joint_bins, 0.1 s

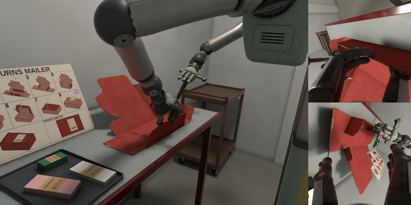R joints 84 71 -118 102 -26 39 16, 454 -228 154, 1 82 -57, -38 53 76, 126, tips 0 -76 145, 23 74 147, 0 74 147, -23 74 147. L joints 69 44 -111 111 -22 1 40, 388 0 74, -4 -72 -69, 22 67 -71, 49, tips 0 80 142, 23 15 128, 0 14 133, -23 -74 147. Torso joints 818. Base. Camera -17 865 407, 48 -83 -28, -86 -51 6

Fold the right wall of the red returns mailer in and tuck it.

129 127 126 126 128 127 113 255 128 128 128 128 128 128 128 128 128 128 128 128 128 128 128 128 128 128 128 99 128 128 128 128 128 128 128 128 128 128 128 128 128 128 128 128
